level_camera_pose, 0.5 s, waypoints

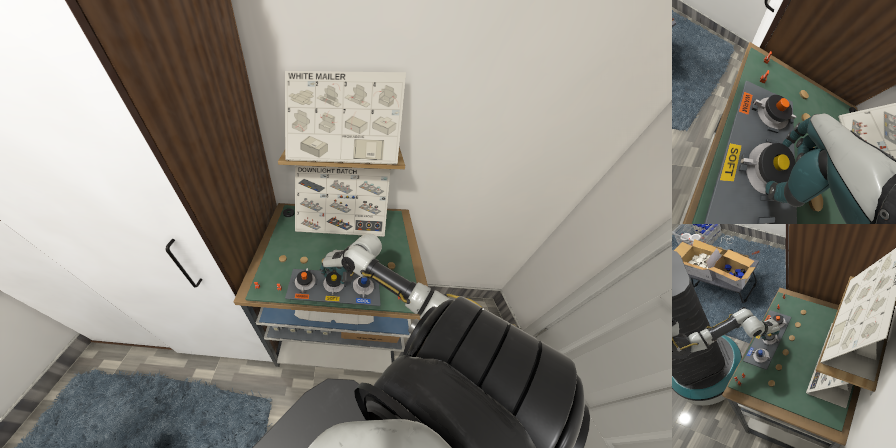R -10 694 476, 0 100 0, -91 0 42, 35, tips 15 12 124, 15 80 125, 6 45 63, -10 43 56, -22 42 51. Base. Head -43 42. Camera 754, 0 67 74, 100 0 0
R497673369500600500409500542035t500500500i500500500m500500500r500500500l500500500 B500500500 E500500

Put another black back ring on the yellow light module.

R498674369500600500453500588020t500519498i502482497r500499500l501500500
